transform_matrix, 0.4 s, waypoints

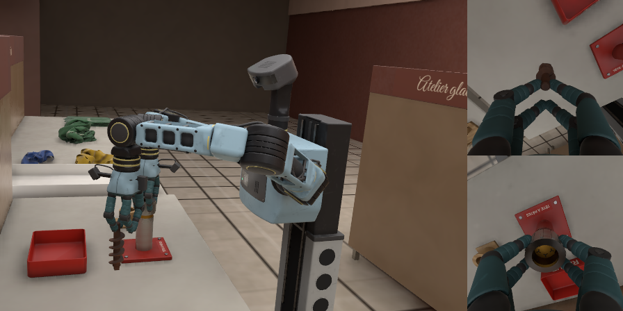R 439 -1 148, 1 0 -100, 38 92 0, 37, tips 19 -26 129, 19 27 130, -19 26 130, -19 -27 130. L 524 229 176, 0 0 -100, -57 -82 0, 8, tips 19 12 131, 19 -12 131, -19 -4 130, -19 7 130. Base. Camera 653 1243 580, -34 -91 -22, -94 33 8
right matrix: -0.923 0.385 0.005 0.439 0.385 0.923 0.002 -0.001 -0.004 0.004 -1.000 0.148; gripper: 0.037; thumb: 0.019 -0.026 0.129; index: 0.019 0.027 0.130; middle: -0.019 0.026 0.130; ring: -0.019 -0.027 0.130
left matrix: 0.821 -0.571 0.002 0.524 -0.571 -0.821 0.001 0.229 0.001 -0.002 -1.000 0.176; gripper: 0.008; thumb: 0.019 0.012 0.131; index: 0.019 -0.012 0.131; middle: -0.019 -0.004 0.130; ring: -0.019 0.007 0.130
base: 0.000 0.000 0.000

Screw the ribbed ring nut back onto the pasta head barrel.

right matrix: -0.876 0.483 0.004 0.439 0.483 0.876 0.001 -0.001 -0.003 0.003 -1.000 0.131; gripper: 0.022; thumb: 0.019 -0.001 0.120; index: 0.019 -0.011 0.112; middle: -0.019 -0.012 0.111; ring: -0.019 0.012 0.112
left matrix: 0.821 -0.571 0.003 0.524 -0.571 -0.821 0.000 0.229 0.003 -0.002 -1.000 0.177; gripper: 0.000; thumb: 0.019 0.000 0.125; index: 0.021 0.008 0.121; middle: -0.019 0.014 0.121; ring: -0.019 -0.011 0.121
